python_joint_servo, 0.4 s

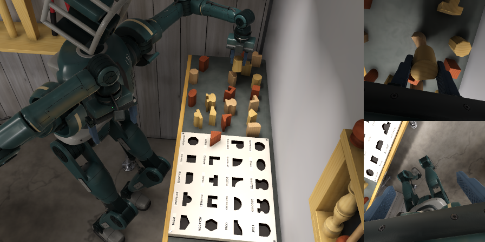R joints 148 54 -102 115 -43 108 -95, 290 -218 367, 0 0 -100, -35 -94 0, 110. L joints 92 91 -83 103 92 -99 116, 359 499 146, 0 0 -100, 97 25 0, 41. Torso joints 349. Base. Camera 783 -690 1124, -34 58 -74, 86 51 1
right.servo_j([2.589, 0.936, -1.778, 2.002, -0.758, 1.879, -1.657])
right.gripper.move(0.110)
left.servo_j([1.613, 1.585, -1.454, 1.789, 1.603, -1.729, 2.031])
left.gripper.move(0.041)
torso.move(0.349)
base.move(0.000, 0.000, 0.000)

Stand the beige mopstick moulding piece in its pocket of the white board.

right.servo_j([2.585, 0.942, -1.781, 2.014, -0.763, 1.870, -1.655])
left.servo_j([1.604, 1.395, -1.465, 1.765, 1.605, -1.703, 1.879])
left.gripper.move(0.028)
torso.move(0.352)
